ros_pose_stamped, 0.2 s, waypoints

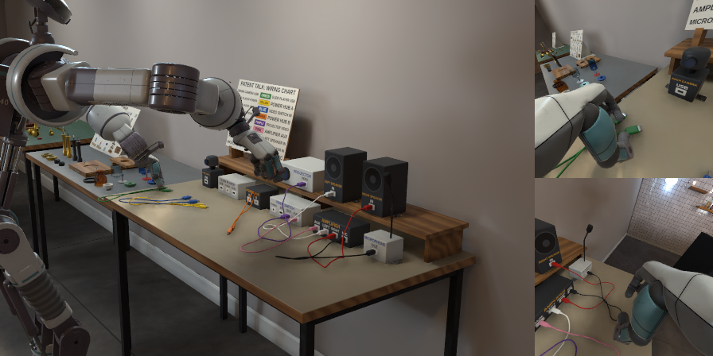R 579 -513 1037, 25 0 -97, -1 -100 0, 20, tips 24 30 133, 25 86 135, 9 54 93. L 624 311 826, 32 -17 -93, -46 -89 1, 13, tips 24 -34 134, 26 -82 135, 8 -54 93. Base. Camera -581 -2102 1571, 57 78 -26, 81 -59 0
right_pose: {position: {x: 0.5785, y: -0.5129, z: 1.0369}, orientation: {x: 0.992, y: -0.004, z: 0.128, w: 0.002}}
right_gripper: {position: 0.0202}
right_thumb: {thumb_x: 0.0240, thumb_y: 0.0298, thumb_z: 0.1334}
right_index: {index_x: 0.0253, index_y: 0.0865, index_z: 0.1353}
right_middle: {middle_x: 0.0088, middle_y: 0.0543, middle_z: 0.0926}
left_pose: {position: {x: 0.6236, y: 0.3108, z: 0.8258}, orientation: {x: 0.955, y: -0.231, z: 0.179, w: 0.047}}
left_gripper: {position: 0.0133}
left_thumb: {thumb_x: 0.0243, thumb_y: -0.0344, thumb_z: 0.1335}
left_index: {index_x: 0.0257, index_y: -0.0820, index_z: 0.1350}
left_middle: {middle_x: 0.0084, middle_y: -0.0542, middle_z: 0.0933}
base: {forward: 0.0000, left: 0.0000, turn_left: 0.000}

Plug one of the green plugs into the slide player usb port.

right_pose: {position: {x: 0.5784, y: -0.5125, z: 1.0371}, orientation: {x: 0.991, y: -0.008, z: 0.134, w: 0.002}}
right_gripper: {position: 0.0201}
right_thumb: {thumb_x: 0.0239, thumb_y: 0.0297, thumb_z: 0.1334}
right_index: {index_x: 0.0252, index_y: 0.0864, index_z: 0.1353}
right_middle: {middle_x: 0.0089, middle_y: 0.0542, middle_z: 0.0919}
left_pose: {position: {x: 0.6288, y: 0.3008, z: 0.8058}, orientation: {x: 0.957, y: -0.226, z: 0.177, w: 0.045}}
left_gripper: {position: 0.0126}
left_thumb: {thumb_x: 0.0235, thumb_y: -0.0343, thumb_z: 0.1333}
left_index: {index_x: 0.0255, index_y: -0.0821, index_z: 0.1350}
left_middle: {middle_x: 0.0083, middle_y: -0.0543, middle_z: 0.0934}
base: {forward: 0.0000, left: 0.0004, turn_left: 0.000}
